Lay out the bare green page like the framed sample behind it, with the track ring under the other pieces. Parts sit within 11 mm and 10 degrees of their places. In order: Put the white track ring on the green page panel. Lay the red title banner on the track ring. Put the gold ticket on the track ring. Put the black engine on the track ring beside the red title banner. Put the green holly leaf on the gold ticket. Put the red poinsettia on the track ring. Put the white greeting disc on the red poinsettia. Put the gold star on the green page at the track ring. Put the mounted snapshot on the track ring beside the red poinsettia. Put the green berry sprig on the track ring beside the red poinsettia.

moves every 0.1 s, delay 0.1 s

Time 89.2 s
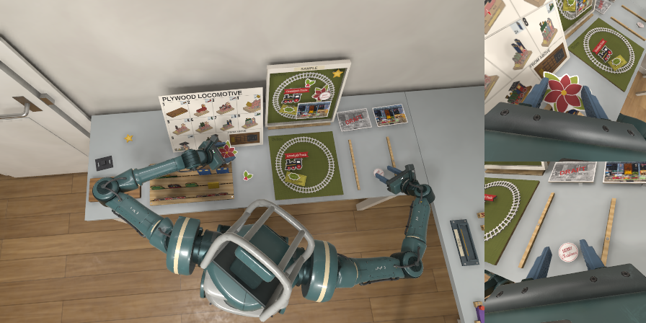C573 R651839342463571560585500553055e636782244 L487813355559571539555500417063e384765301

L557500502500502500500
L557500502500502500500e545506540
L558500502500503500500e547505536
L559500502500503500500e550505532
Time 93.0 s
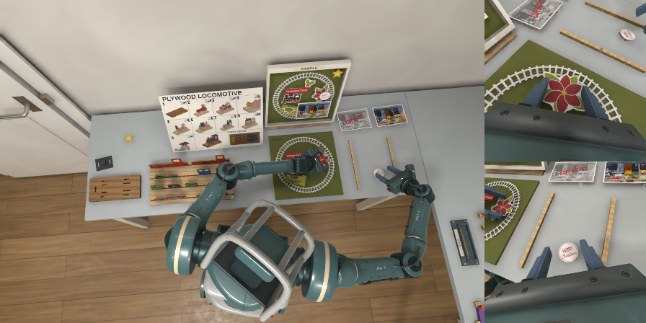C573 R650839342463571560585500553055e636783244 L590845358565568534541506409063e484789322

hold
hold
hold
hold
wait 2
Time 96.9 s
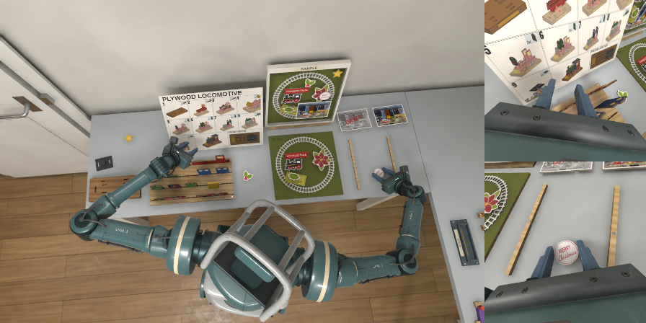C573 R650848343466571562588500548044e635787246 L441813361538569561584502446038e373760272

L444501515500494501500e497498483
L444500516500493501500
L444501517500494500500
L444502517499494500500
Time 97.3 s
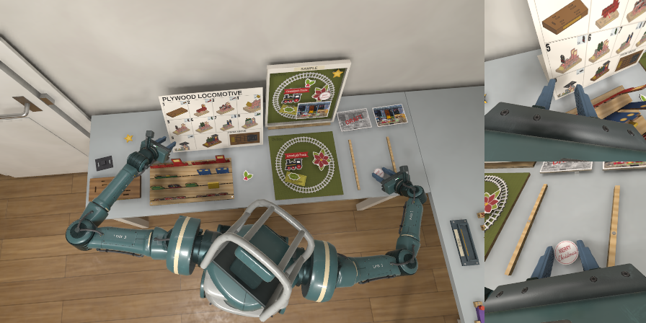C573 R650848343466571562588500548044e635787246 L418813367532570564589501454038e372758265

L444503517499494500500
L445503517499494501500
L445505517500494501500
L445508517500495500500
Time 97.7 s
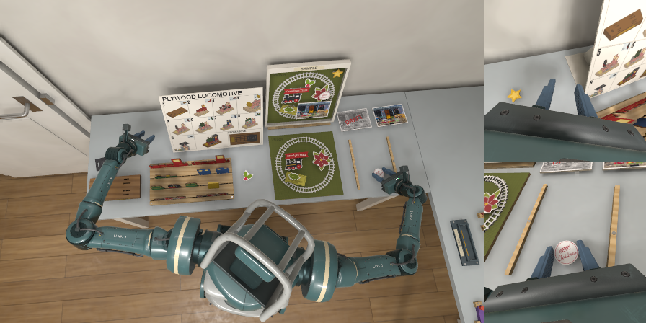C573 R650848343466571562588500548044e635787246 L394814374527570566592501461038e372758265

L445512516500495500500
L449518515500495501500
L455524512499495501500
L466531508499496501500
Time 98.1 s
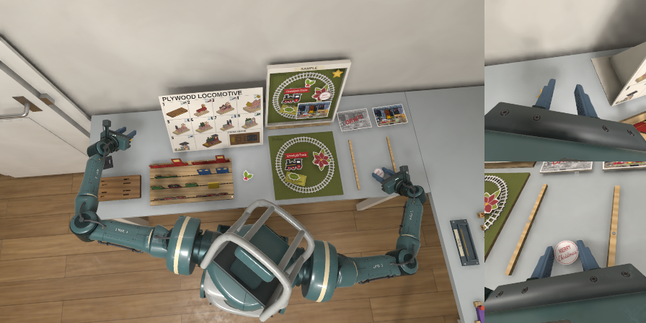C573 R650848343466571562588500548044e635787246 L373820381523570567595500468038e373760272

L478534505500496500500
L487533502500497500500
L492527501500498501500
L496519500500498501500
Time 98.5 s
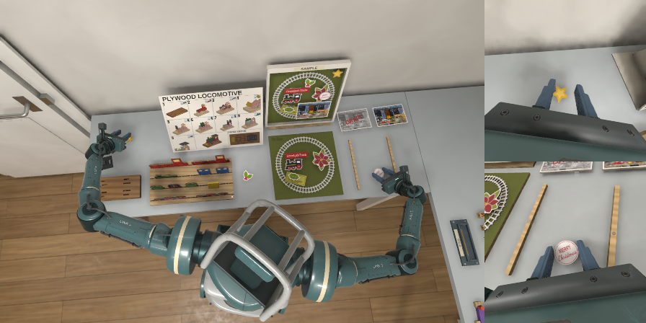C573 R650848343466571562588500548044e635787246 L364834383520571568596500472038e375764280

L498512500
L499507500
hold
hold
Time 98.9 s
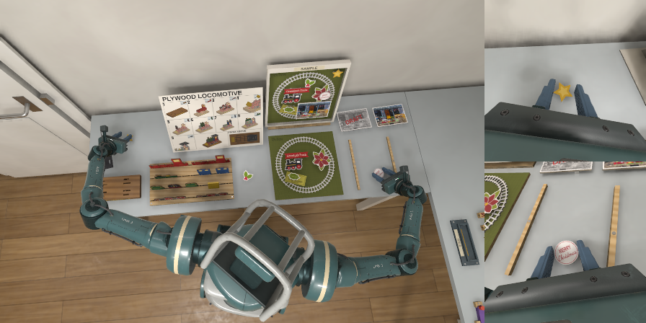C573 R650848343466571562588500548044e635787246 L363838383519571568596500473038e376765282

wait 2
R499492500
R496483501500501500500
R488472504500504499500
R476468506500507500500
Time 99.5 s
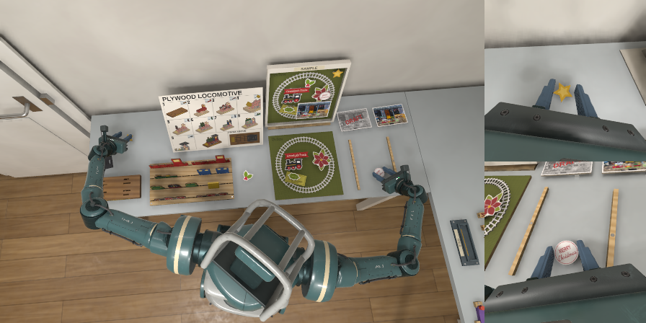C573 R649845344466571562588500548044e636785245 L363838383519571568596500473038e376765282

R464475508500509500500
R455486511500510500500
R450495513500510500500
R449499513500511501500
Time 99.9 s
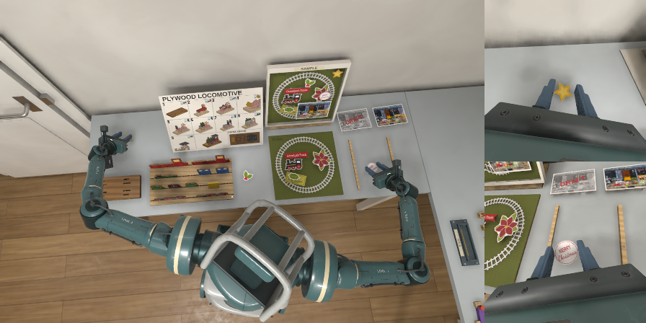C573 R636835347475571565593499537044e638776239 L363838383519571568596500473038e376765282

R448501513500511501500
R449500513500511501500
R452501512500511500500
R455502511500511500500
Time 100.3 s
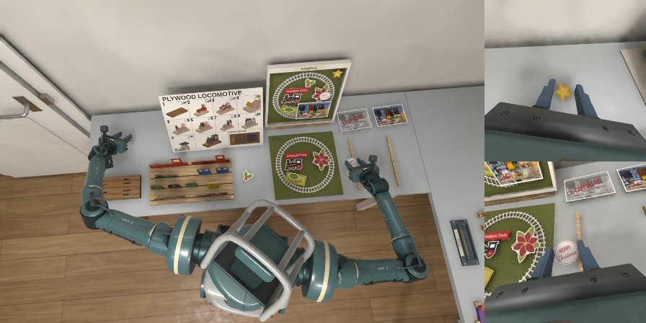C573 R614835352484571569597500523044e638779243 L363838383518571568596500473038e376765282

R461504511501509500500
R468507509501507500500
R475509507500505500500
R480509505500504500500
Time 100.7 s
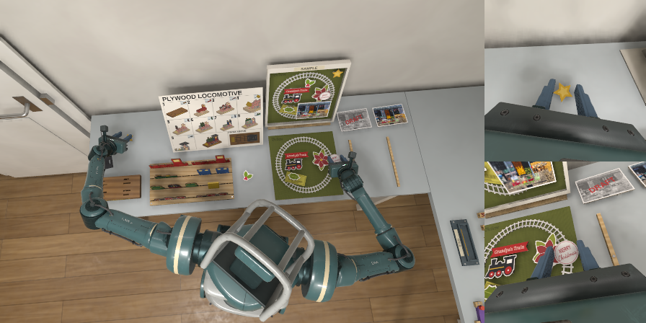C573 R597836356493571570599500510044e633790250 L363838383519571568596500473038e376765282

R487508503500503500500
R492505502
R496503501
hold
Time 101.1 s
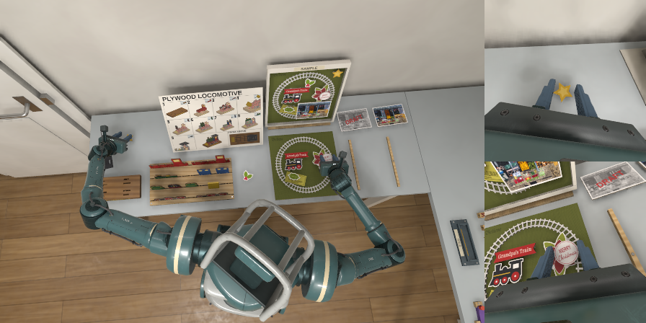C573 R591839358496570571600500506044e629796254 L363838383519571568596500473038e376765282

hold
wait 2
R499503499
R498507499
R497509499
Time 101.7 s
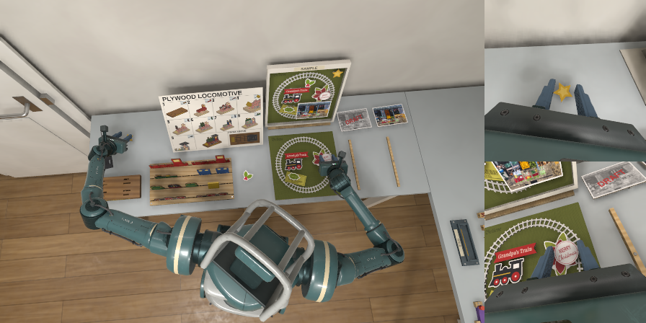C573 R590840358496571571600500506044e629797254 L363838383519571568596500473038e376765282

R498509500
R500508500
R500507500
R500505500
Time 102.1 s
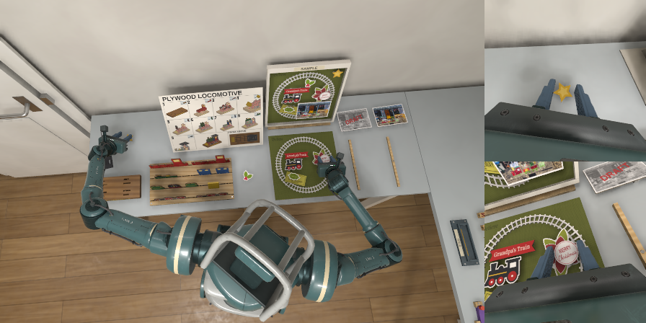C573 R589843358496571571600500506044e628798254 L363838383519571568596500473038e376765282

R500503500499500500510
R500501500499500500508
hold
R500500500
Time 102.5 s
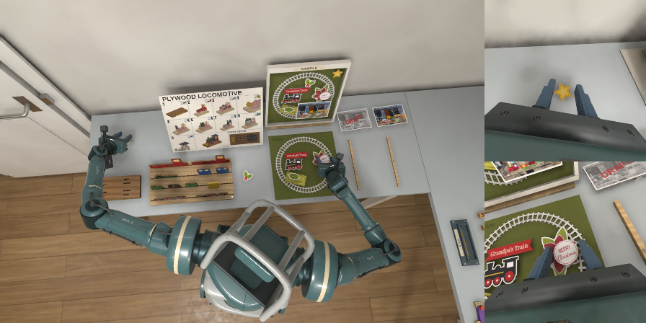C573 R589845358496571570600500506054e628799254 L363838383519571568596500473038e376765282

hold
hold
R500492499 L502504504
R499484497500498500500 L503508507
R498475488500493500500 L504513507500501500500
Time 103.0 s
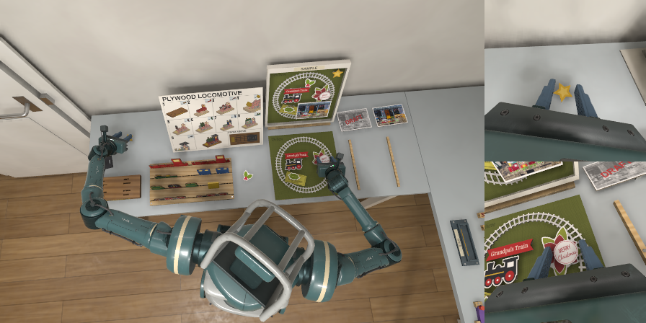C573 R589844358496571570600500506052e628798254 L363839383518571568596500474038e376766283

R496470477500487500540 L502514505
R495471467500483500540 L501513503
R494476462500482500540 L500511501
R494477465500483500540 L500508500
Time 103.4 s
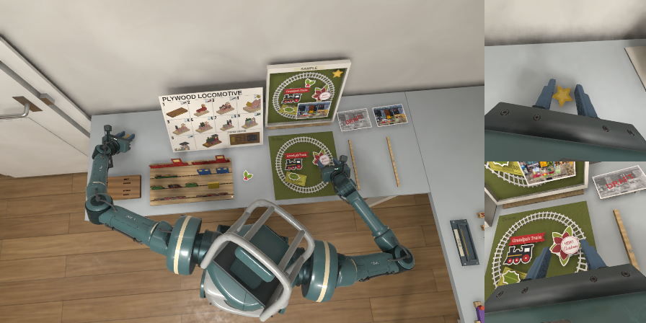C573 R588833349485571569598500522063e635787247 L365844386519571568596500473038e378769287

R495476471500486500538 L500505500500500500494
R496480480500490500500 L500503500
R497487487500494500500 L500501500500500500494
R498493494
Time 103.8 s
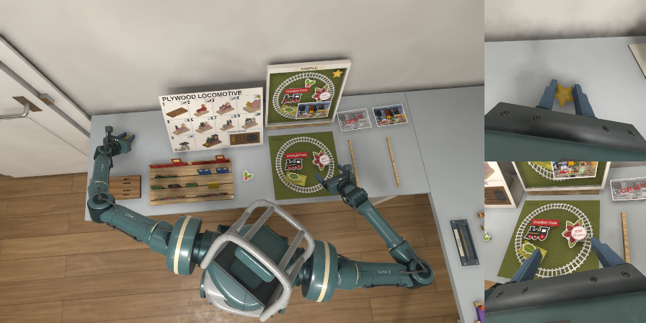C573 R586823337472571565591499540099e639772237 L365847386519571568596500473032e378770288

L500500500500500500494
hold
L500500500499500500494
hold
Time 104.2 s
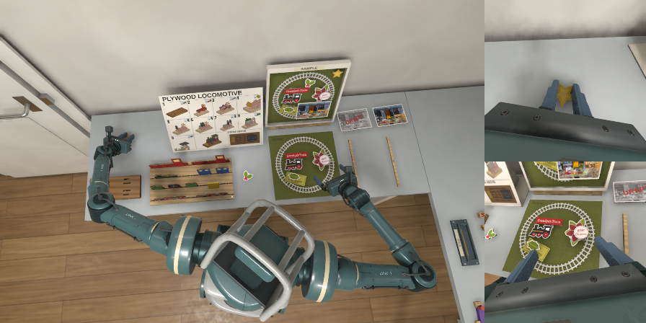C573 R586822335470571564590499543110e639770236 L365847386519570568596500473026e378770288

L500500500500500500494
hold
hold
L500490500
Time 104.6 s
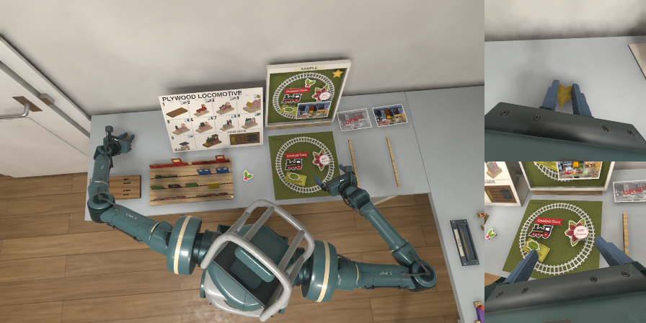C573 R586822335470571564591500543110e639770236 L365847386519571568596500473025e378770288

L501479500500501500500
L504463499500502500500
L508452498500504500500
L516448496500505499500
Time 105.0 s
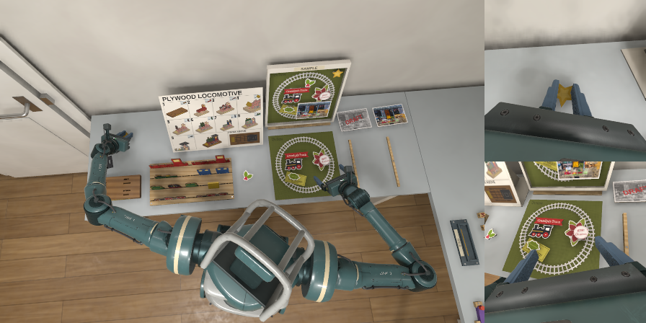C573 R586822335470571564591500543110e639770236 L365839386520571568596500471025e377766285

L525452493500505499500
L537461488500506499500
L546473483500506500500
L552482481500507500500
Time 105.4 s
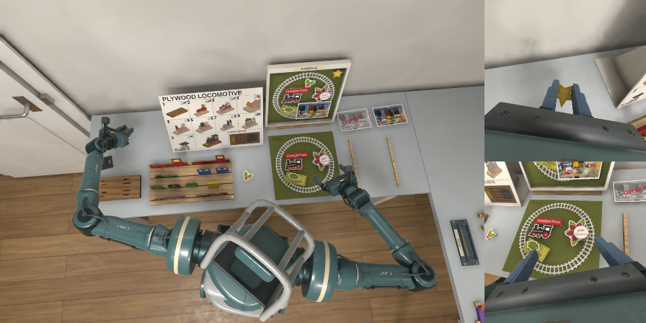C573 R586822335470571564591500543110e639770236 L375819382525571566593500464025e374761275

L554489480500507499500
L555493480500507499500
L555496479500507499500
L556498479500507499500e498500492
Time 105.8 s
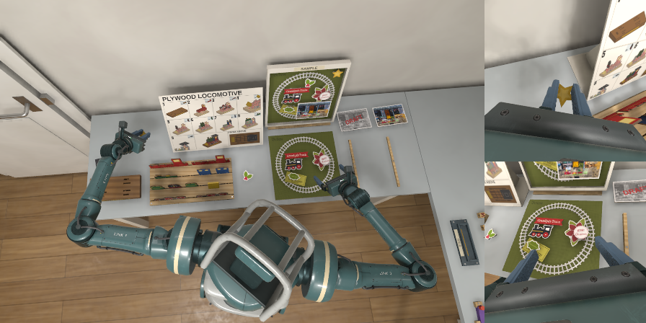C573 R586822335470571564591500543110e639770236 L397813374531571563590500456025e372758266

L555500479500507499500
L556500481500508500500
L557500481500508500500
L557500484500508499500
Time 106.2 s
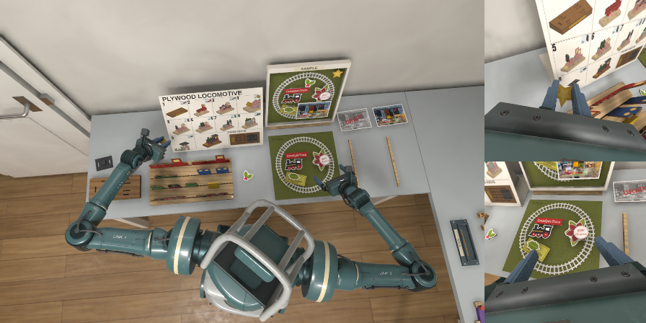C573 R586822335470571564591500543110e639770236 L420813365537571560585500447025e372758264

L557500485500507499500
L557500487499507500500
L558500489499508500500
L559500491500508500500
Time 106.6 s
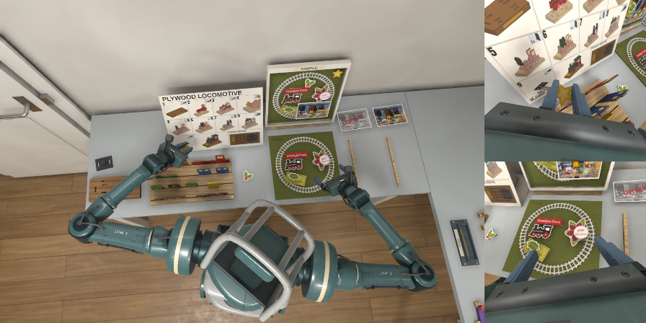C573 R586822335470571564591500542110e639770236 L443813359543571556579500439025e373759272

L558500493500507499500
L557500495500507499500e516511544
L558500497500507500500
L558500500500507500500
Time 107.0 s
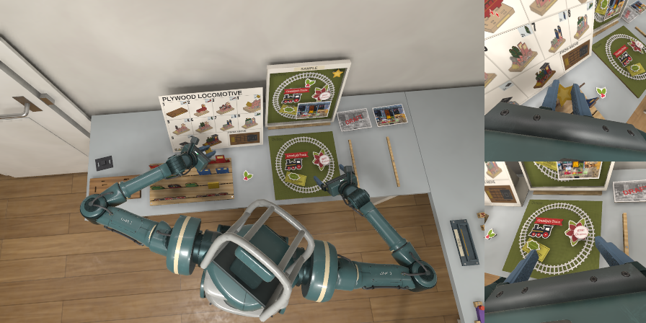C573 R586822335470571564591499542110e639770236 L468813356549571551572500431025e378764288

L558500501500507500500
L557500503500507500500
L558500505500507500500e542509545
L557501506500506500500e544506541
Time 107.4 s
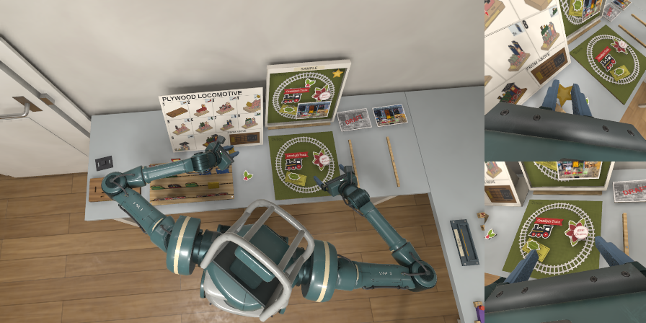C573 R586822335470571564591499542110e639770236 L492813357554571545564500424025e391770309

L557502506501506500500e546506536
L557504505501506500500
L557506505500506500500
L556511505500506500500
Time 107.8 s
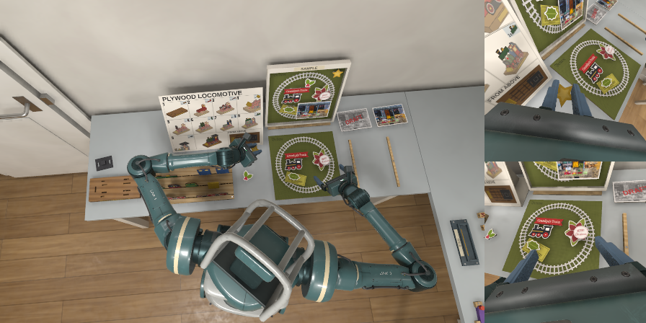C573 R586822335470571564591499542110e639770236 L516814359557571541557500418025e411773325

L552518505500506499500e546511516
L538529503500505499500
L524535501500504500500
L511531499501503500500
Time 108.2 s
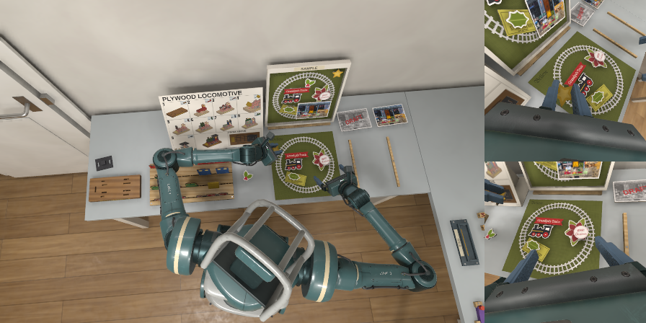C573 R586822335470571564591500542110e639770236 L537821361561571535551500414025e430778332

L505522499
L502512500500501500500
L500504500
hold
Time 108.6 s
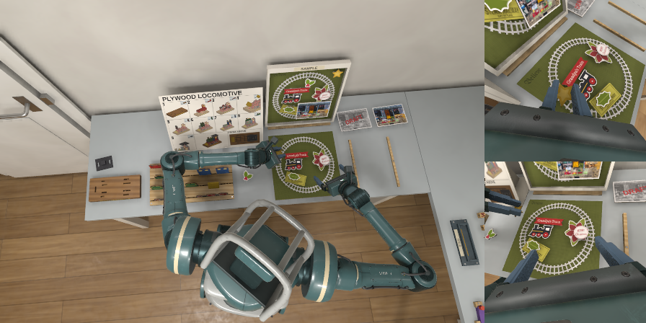C573 R586822335470571564591500543110e639770236 L541831361562571534548500412025e433784331

hold
hold
B500499501
B500496502
B500493504
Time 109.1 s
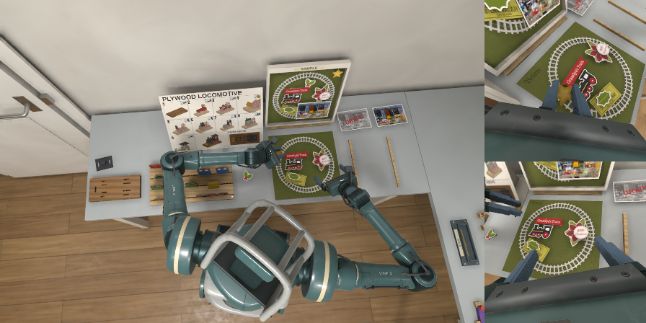C573 R586822335470571564590500543110e639770236 L541831361562571534548500412025e433784331

B501490506
B501488507
B501485509
B501483511
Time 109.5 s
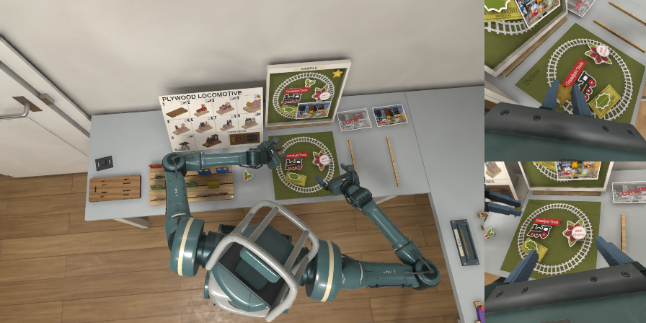C573 R588822336469571563590500544110e643770238 L542831361561571535549500413025e435783329

B502480512
B502478513
B502476515
B502473517
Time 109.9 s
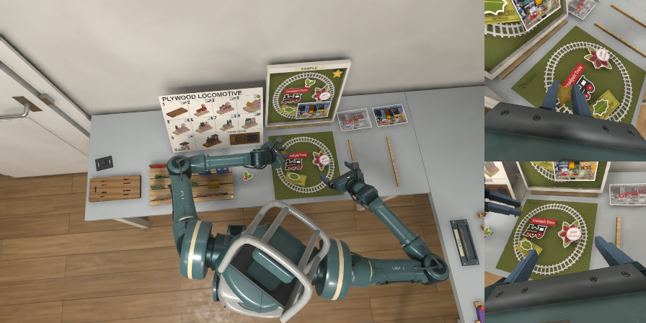C573 R592822338467571562588500547110e651770242 L546831361560571537552500415025e440783326

B502471518
B502469518
B502467519
B503466521
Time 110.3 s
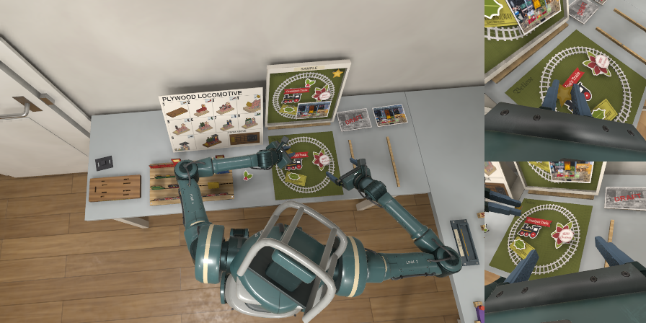C573 R599822342464571561586500551110e662770248 L552831362558571540556500417025e448783322

B503464522
B503463523
B503462523
B504461524
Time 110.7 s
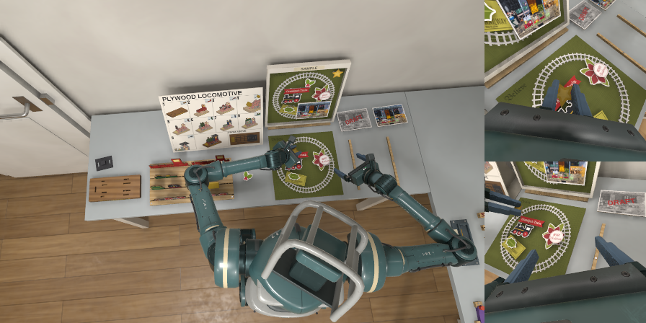C573 R607822346460571558582500557110e676770257 L559831364556571543562500421025e457783317

B504460524
B503459525
B503459525
B503459525
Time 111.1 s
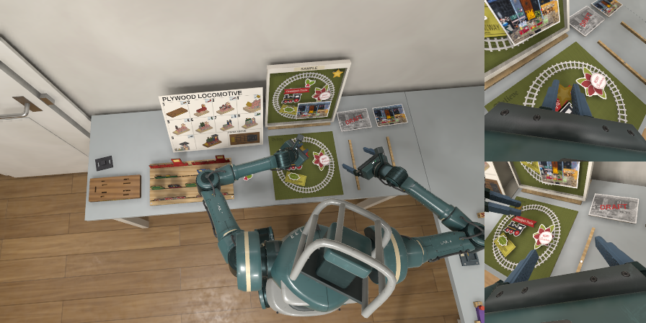C573 R616822352456571555578500562110e691770268 L566831366552571547567500426025e468783312

B504458525
B504459525
B504458525
B503459525
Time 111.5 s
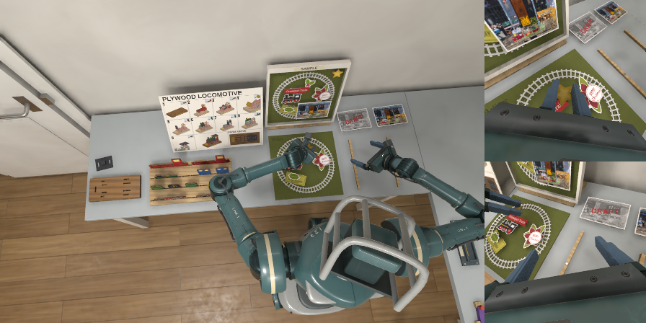C573 R625822359452571552573500568110e706770280 L574831369549571551572500431025e480783308

B503460524
B503461524
R500500500 B503462523
B503463523
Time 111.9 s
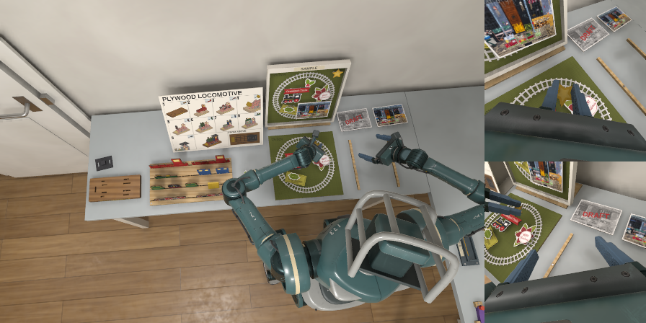C573 R632822365449571549569500572110e719770293 L580831372545571554576500435025e492783305

B503465522
B503466521
B503468519
B502469518
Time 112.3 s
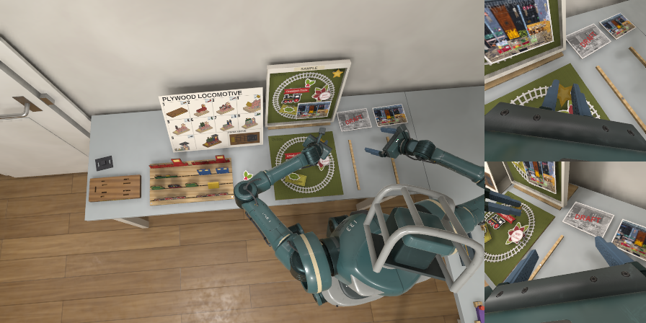C573 R639822372446571545563500577110e730770306 L587831376541571557581500441025e503783303

B502471517
B502474516
B502477515
B502479513
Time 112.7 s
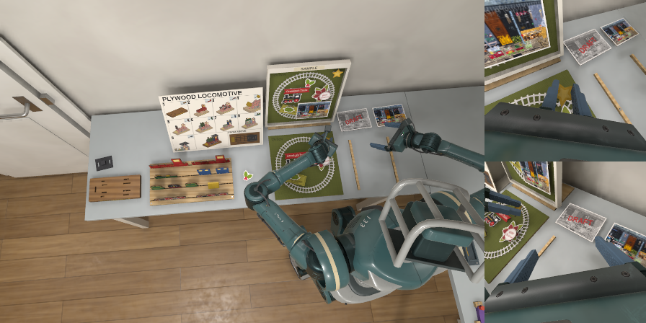C573 R644822378443571542559500580110e738770316 L592831379538571559584500445025e512783302

L500500500 B501480512
B501483510
B501486509
B501489507
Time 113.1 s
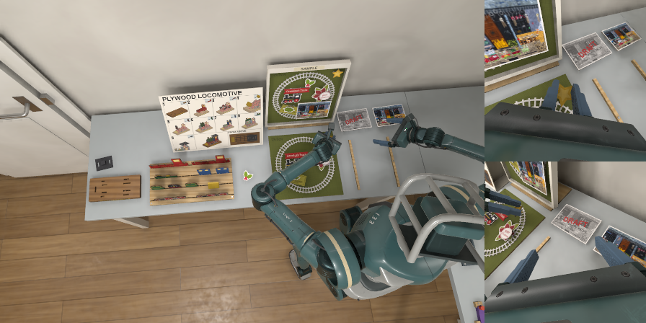C573 R647822382442571540557500582110e744770324 L596831382536571560586500449025e518784301

B500491505
B500494503
hold
hold
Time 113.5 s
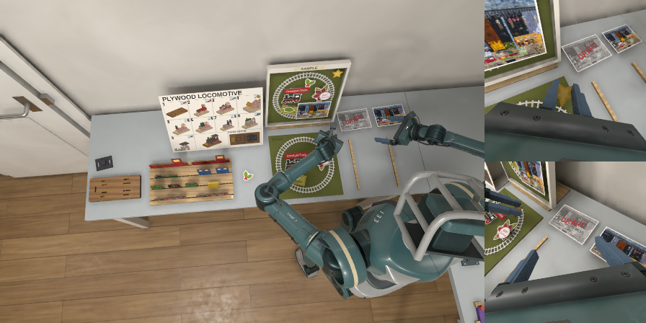C573 R649822384441571539555500583110e746770327 L597831383535571561587500450025e521784301

hold
hold
hold
L499506499
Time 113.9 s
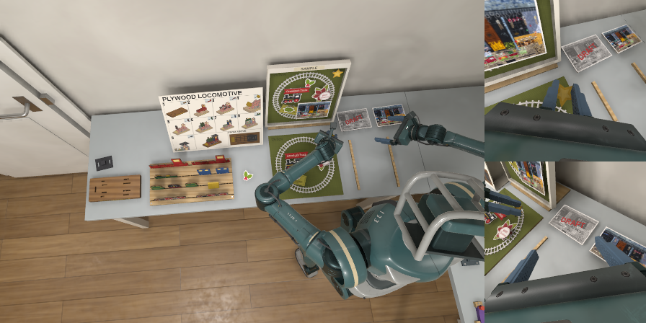C573 R649822384441571539555500583110e746770327 L597831383535571561587500450025e521784301

L498511499500501500500
L497515499
L497515499500501500500
L498512498
